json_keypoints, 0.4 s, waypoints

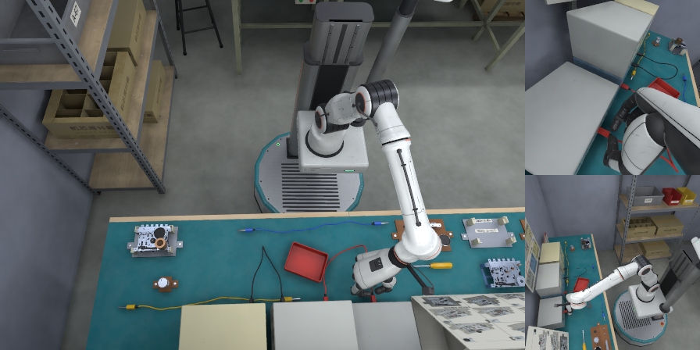R 712 85 39, 27 25 -93, 8 -97 -24, 2, tips 21 50 155, 26 81 157, 10 64 89, -14 61 79, -31 59 72. Base. Camera 840 -290 1164, -44 1 -90, 0 100 1
{"arm": {"points": [679.6, 54.2, 150.0, 711.6, 95.2, 41.4, 713.4, 74.1, 36.1], "thumb": [21.1, 49.6, 154.5], "index": [25.9, 81.1, 157.2], "middle": [9.5, 64.4, 88.6], "ring": [-14.4, 61.1, 78.7], "little": [-31.5, 59.2, 71.8]}, "base": [0.0, 0.0, 0.000]}

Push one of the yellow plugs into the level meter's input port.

{"arm": {"points": [624.7, 52.0, 182.5, 655.9, 97.5, 74.8, 658.4, 67.2, 67.3], "thumb": [23.6, 43.6, 154.5], "index": [24.4, 90.1, 156.2], "middle": [8.5, 62.0, 102.5], "ring": [-14.3, 57.9, 88.3], "little": [-30.7, 56.0, 80.7]}, "base": [-0.4, 0.0, 0.000]}
